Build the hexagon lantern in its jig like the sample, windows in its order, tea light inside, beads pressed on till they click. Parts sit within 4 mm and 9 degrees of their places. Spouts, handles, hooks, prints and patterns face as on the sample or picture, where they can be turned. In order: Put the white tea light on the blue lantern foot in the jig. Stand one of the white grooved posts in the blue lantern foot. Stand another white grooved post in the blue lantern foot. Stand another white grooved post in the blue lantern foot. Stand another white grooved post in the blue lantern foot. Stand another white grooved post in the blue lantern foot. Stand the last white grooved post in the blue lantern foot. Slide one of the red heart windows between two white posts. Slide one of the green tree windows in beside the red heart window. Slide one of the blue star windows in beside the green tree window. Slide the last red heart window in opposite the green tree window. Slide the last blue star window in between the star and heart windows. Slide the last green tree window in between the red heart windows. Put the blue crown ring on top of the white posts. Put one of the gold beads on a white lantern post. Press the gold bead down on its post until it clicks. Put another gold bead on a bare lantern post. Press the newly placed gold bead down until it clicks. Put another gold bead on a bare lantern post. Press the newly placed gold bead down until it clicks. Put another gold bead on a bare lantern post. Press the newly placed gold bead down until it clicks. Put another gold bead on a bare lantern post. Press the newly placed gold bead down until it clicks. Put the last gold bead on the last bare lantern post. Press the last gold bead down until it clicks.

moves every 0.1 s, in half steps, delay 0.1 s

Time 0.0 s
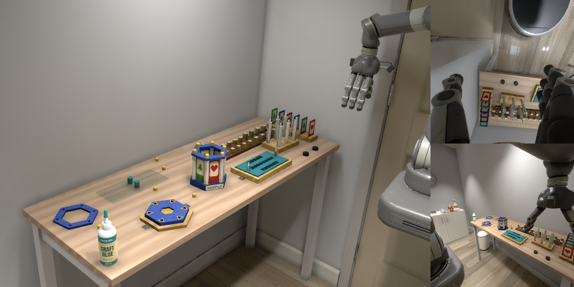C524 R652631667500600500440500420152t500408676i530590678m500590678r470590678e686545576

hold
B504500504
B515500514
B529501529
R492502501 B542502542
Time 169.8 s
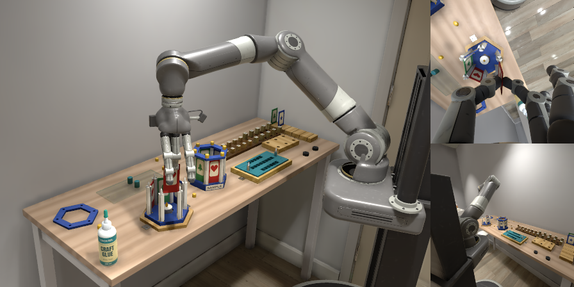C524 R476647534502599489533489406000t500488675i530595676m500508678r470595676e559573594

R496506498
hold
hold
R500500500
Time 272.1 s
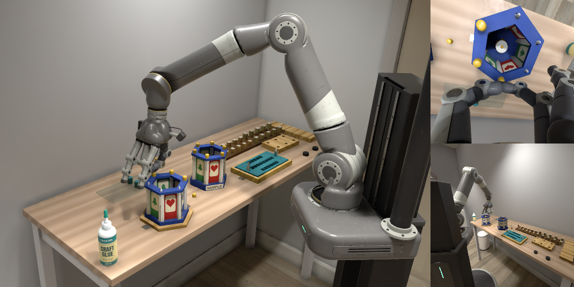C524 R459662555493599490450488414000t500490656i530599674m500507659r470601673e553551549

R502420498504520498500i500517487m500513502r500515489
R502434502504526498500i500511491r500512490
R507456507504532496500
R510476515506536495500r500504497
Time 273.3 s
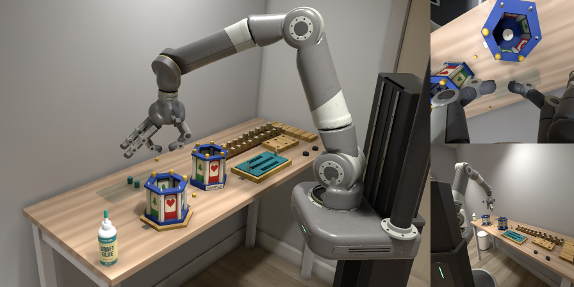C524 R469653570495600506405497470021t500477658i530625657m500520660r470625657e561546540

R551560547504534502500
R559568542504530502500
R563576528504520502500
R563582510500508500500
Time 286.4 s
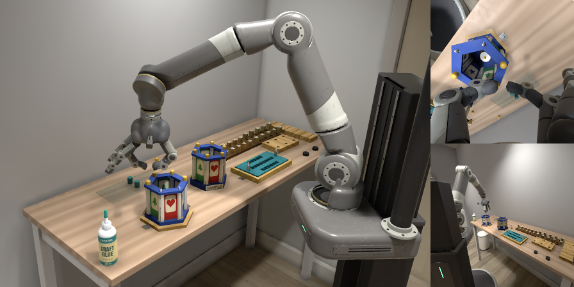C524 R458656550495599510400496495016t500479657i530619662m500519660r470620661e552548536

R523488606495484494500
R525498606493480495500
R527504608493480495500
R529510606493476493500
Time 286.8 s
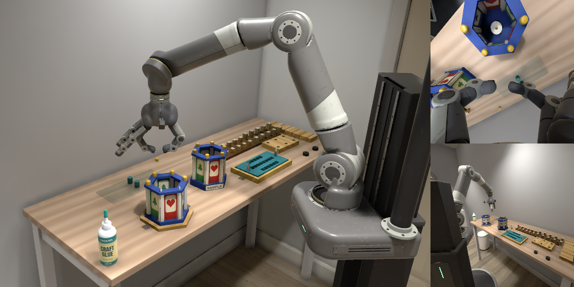C524 R463653573498600506401499484021t500477657i530624657m500521660r470624657e554549543

R531516603493474493500
R532524601491474495500
R534528601491472495500e494530565
R536536597491472495500
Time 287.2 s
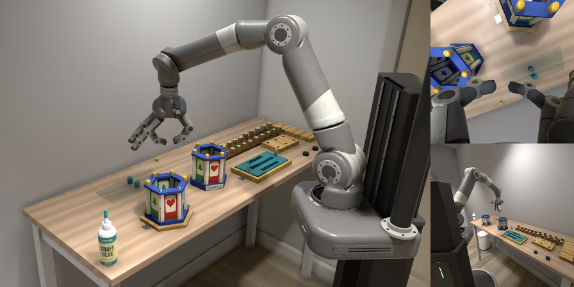C524 R470656596502600500406502466021t500477658i530624657m500521660r470625657e552554555

R537544593489472495500
R541550588489470495500
R543556584489468495500
R544566576490470497500
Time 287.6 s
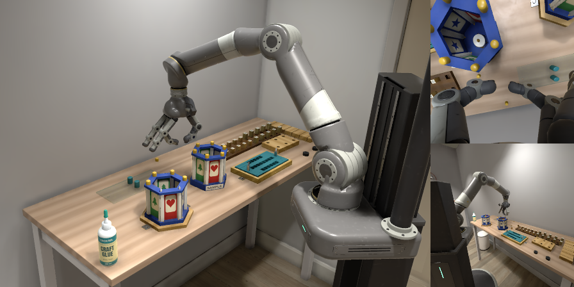C524 R479665616507599492416502445021t500477658i530624657m500521660r470625657e551562570

R543574566490470499500
R537580553490472499500
R532584539490474499500
R520570522494482499500
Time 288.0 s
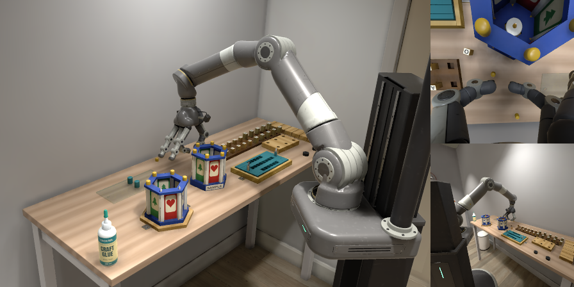C524 R489684632512598484433496426021t500477658i530624657m500521660r470625657e549577586

R511548511498490500500
R502522502500496500500
R500508498
hold
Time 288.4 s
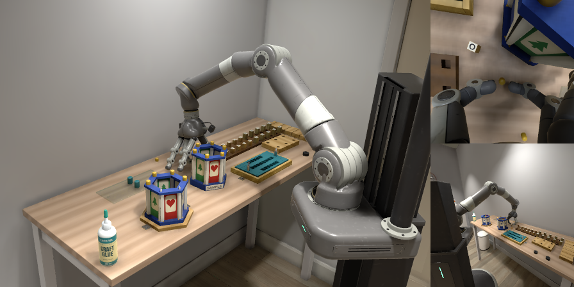C524 R491693634513598483438495422021t500477658i530624657m500521660r470625657e549581588

hold
R500506500
R500516498
R500520498
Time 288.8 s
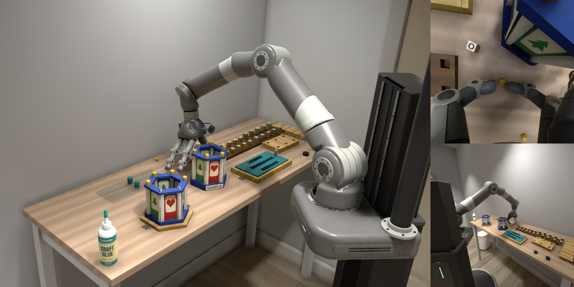C524 R491693634513598483438495422021t500477658i530624657m500521660r470625657e548581588

R500516500
R500508500
hold
hold
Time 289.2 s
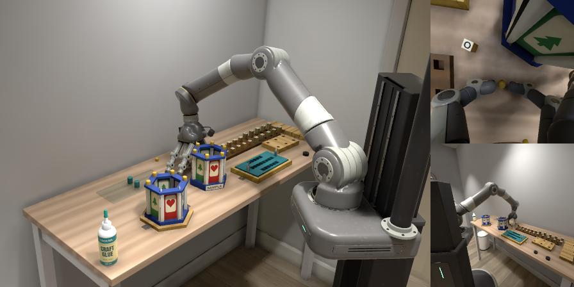C524 R491697634513598483438495422021t500477658i530624657m500521660r470625657e548582589

Rt500505500m500496500
Rt500506500m500495500
hold
Rt500504500m500495500
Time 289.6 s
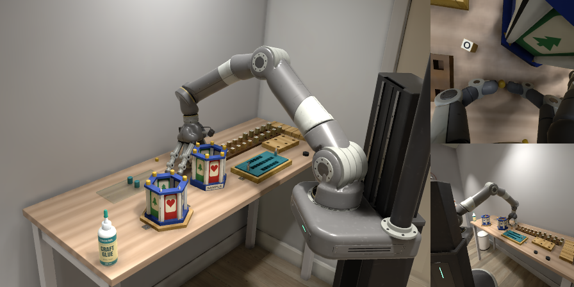C524 R491697634513598483438495422013t500481658i530624657m500518660r470625657e548582589

Rt500503500m500495500
Rt500503500m500495500
Rt500499499m500498499
Rt500501498i500496504m500496497r500496504
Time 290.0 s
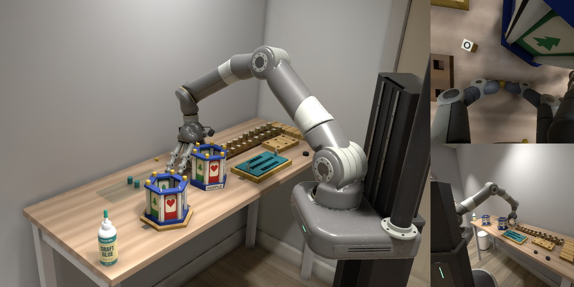C524 R491696634513598483438495422008t500483658i530624657m500514661r470625657e548582589

Ri500494505r500494505
Rt500504499i500493506m500496498r500493506
Ri500494505
Rt500503499i500494505r500494504
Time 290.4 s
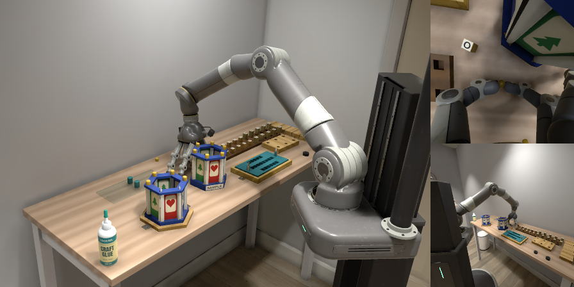C524 R491696634513598483438495422007t500483657i530619662m500513659r470619662e548582589

Rm500496499
Ri500498501
R502496500i500501499r500501500
R500488498r500502499
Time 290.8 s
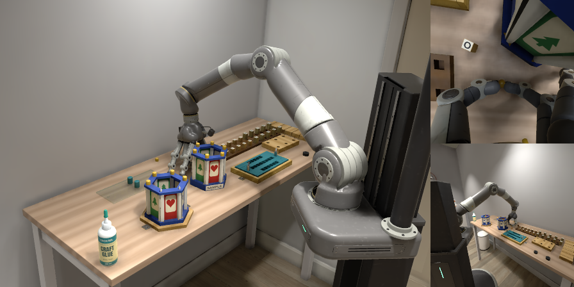C524 R491696634513598483438495422006t500484657i530613666m500513660r470614665e548582589

R493462495t500503499m500495498
R485438487t500504498m500494497
R473424471
R463422455500500500500t500505498i500499500m500493497r500499501
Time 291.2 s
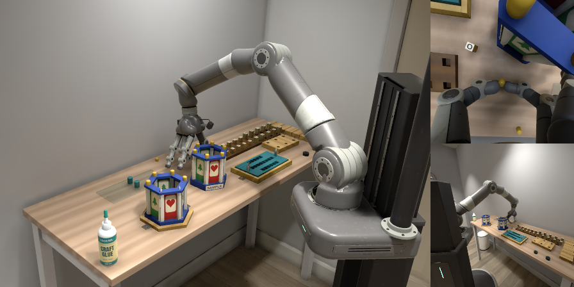C524 R489686632513598483438495422006t500484658i530615665m500513660r470615665e548578586

R456426442502500500500t500505497i500499501m500492496r500498501
R455434434e496468464
R459440428t500506497i500498501m500490495r500498501
R464444425502500500500
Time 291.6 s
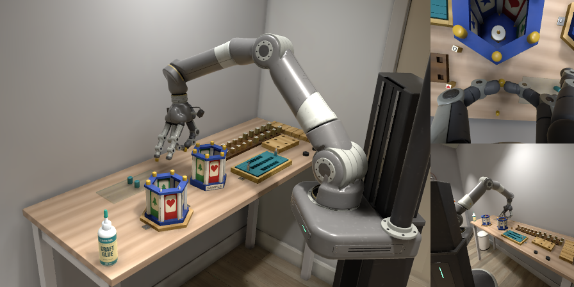C524 R479671619513598485438496422006t500484658i530615665m500513660r470613666e548571578

R470448417t500507496i500498501m500488494r500498501
R475450412t500508495i500498501m500488493r500498502
R483452411
R489456409500500500500t500509495i500498502m500486492r500498502
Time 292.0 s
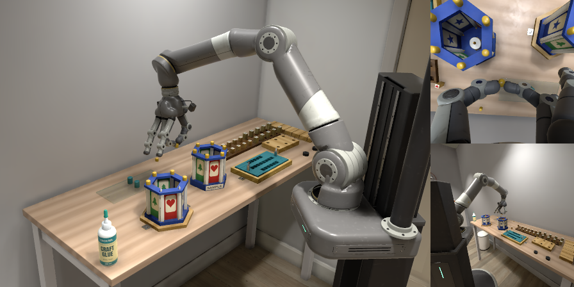C524 R473659600513598486438497421005t500484658i530611667m500513660r470612667e548563568

R497458406
R502460403t500510494i500497502m500485491
R509464405
R512468404t500511493m500483490
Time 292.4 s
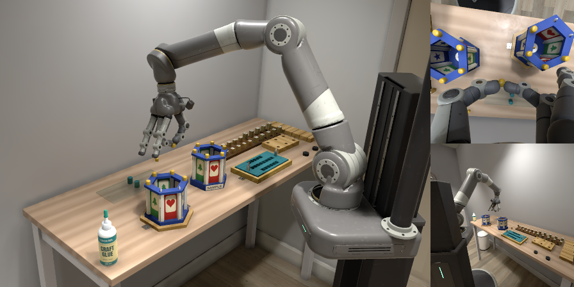C524 R473650579512598486438497422005t500484658i530609669m500513660r470610669e552554557

R516472404i500498501r500499500
R520476403498500498500t500512493i500498501m500482489
R524482401496500498500i500498501m500481489r500498501
R524494403t500513492i500498501m500480488r500496502
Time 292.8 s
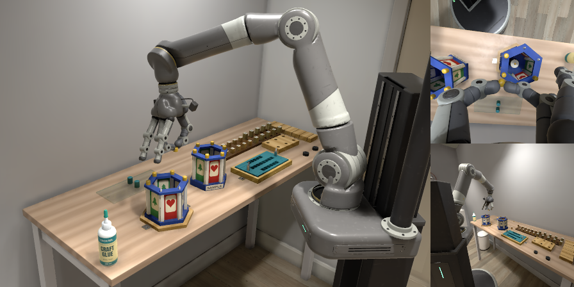C524 R477644558513598486438497422005t500484658i530606670m500513660r470609669e559548546

R521514411496500500500i500498502r500495503
R516534424t500514492i500497502m500479487
R511556445496500498500t500514491m500479486r500497502
R505572465
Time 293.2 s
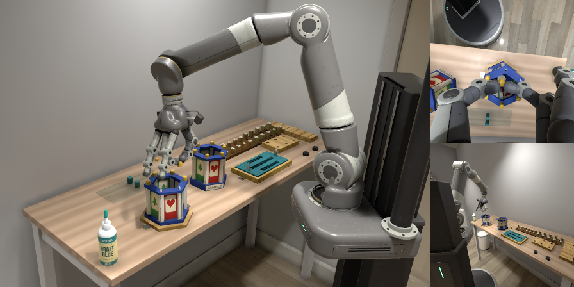C524 R481649539513598484438495422005t500484658i530604672m500512660r470604672e563544539

R502564484t500515490i500498501m500477485r500497501
R501544494e487510515
R500522498t500516490i500497501m500476484r500497501
hold
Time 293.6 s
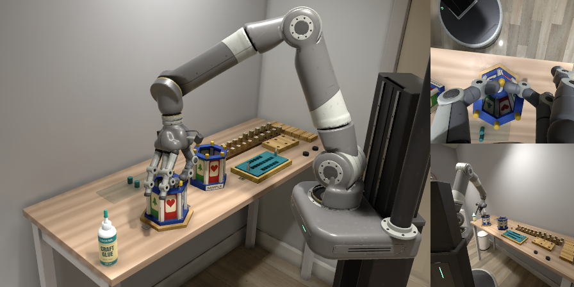C524 R482661536513598483438495422005t500484658i530602673m500513660r470601673e559546541

Rt500517489i500497501m500475483r500498501
hold
Rt500518488i500498501m500474482r500497502
R500504502i500498501m500473481
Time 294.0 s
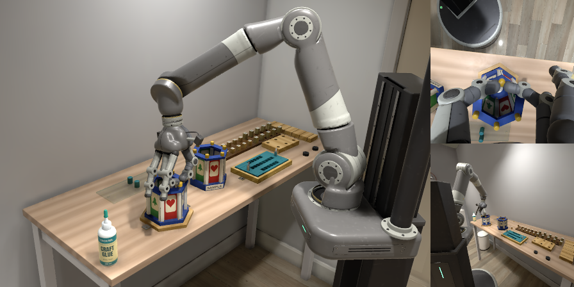C524 R481662536513598483438495422005t500484659i530598674m500513660r470599674e559547541

R500510502
R498512500t500518487i500498501r500498501
R498510500
R500510500
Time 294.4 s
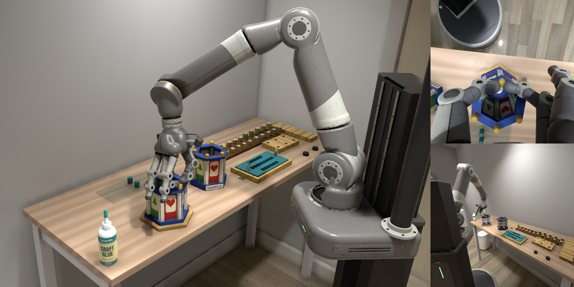C524 R481664536513598483438495422005t500484659i530596675m500513660r470596676e558547542

R500510500
hold
hold
hold
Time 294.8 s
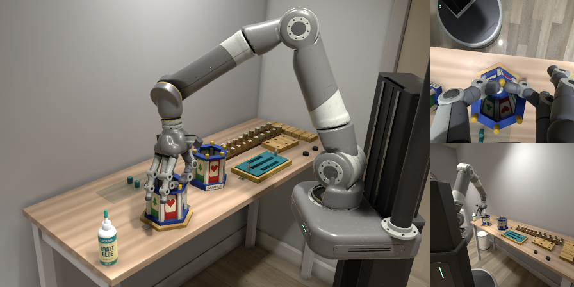C524 R481664536513598483438495422005t500484658i530596675m500513660r470596676e557547542

R502506500t500511493m500482489
R502502500t500502499m500496499
Rt500499500m500501500
R500500500t500497500m500502500
R500494500502500502500t500496500m500504500
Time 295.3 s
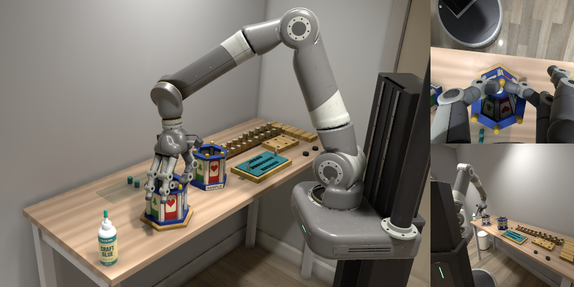C524 R481664536513598483438495422006t500484658i530596675m500513660r470596676e558547542

R500486498504500504500t500493500i500505498m500507500r500505497
R502486496509500507500t500494500i500515492m500507500r500516491
R502492498511500509500i500517490r500517490
R502496498515500513500t500498500i500516490m500502500r500516490
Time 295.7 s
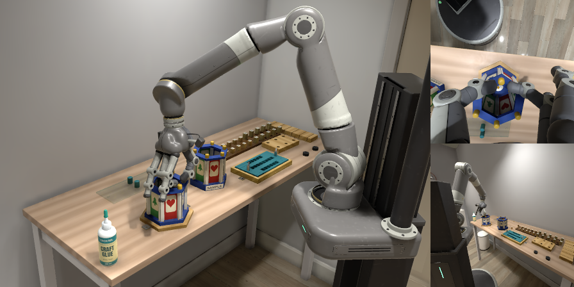C524 R481662536509599488438496422019t500478658i530605671m500520661r470605671e560546540

R502498498517500512500i500514490r500513491
R504498496515500511500i500511492r500511492
R502500498511500507500i500507494r500507494
R500500500504500504500
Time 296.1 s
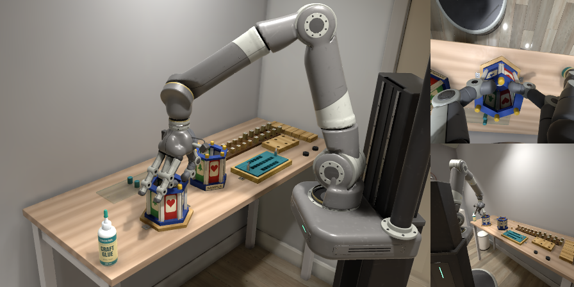C524 R482662535501600499438500421021t500476658i530622659m500521661r470622659e566543534

Ri500502498r500501498
Rr500503497
Rt500504500m500495500
Rt500505500m500494500
Rt500505500
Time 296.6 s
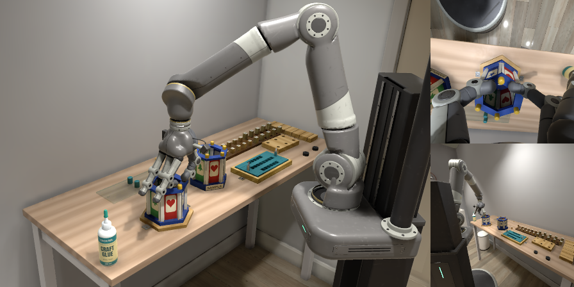C524 R482662536500600500438500421020t500477658i530624657m500520661r470620661e567542533

Rt500504500m500494500
Rt500503500m500494500
Rt500503500m500494500
Rt500504499m500494499
